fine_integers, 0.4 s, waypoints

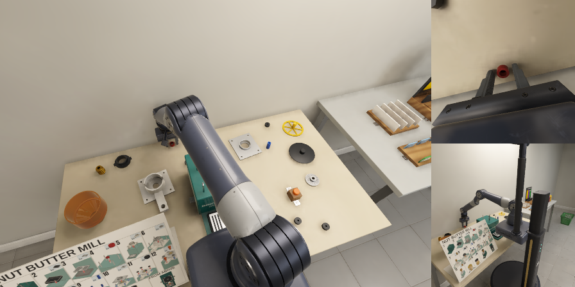R 687 149 14, 10 -1 -99, 0 100 -1, 40. Base. Head -17 53. Camera 13 132 850, 58 -18 -80, -30 -96 0
68730,14920,1395,13,30415,-152,3985,0,0,0,-3007,9186

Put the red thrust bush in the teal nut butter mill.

68752,14903,1442,-21,30355,-155,1985,8,1,0,-3011,9185
